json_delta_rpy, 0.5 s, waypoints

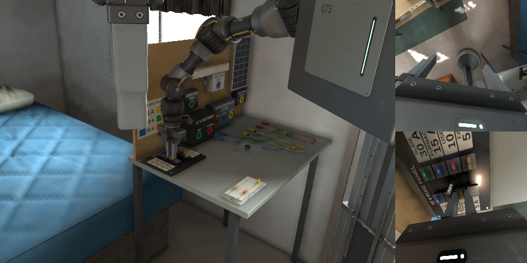R 346 -612 839, 0 0 -100, -59 81 0, 16. L 565 289 1371, 0 0 -100, 0 -100 0, 110. Base. Camera 581 582 1453, -25 -89 -38, -97 25 5

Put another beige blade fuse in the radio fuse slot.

{"right": {"position": {"x": -13.0, "y": 17.6, "z": 30.8}, "rotation": {"roll": -0.1, "pitch": 0.0, "yaw": -0.1}}, "left": {"position": {"x": -0.6, "y": 0.9, "z": -0.4}}}
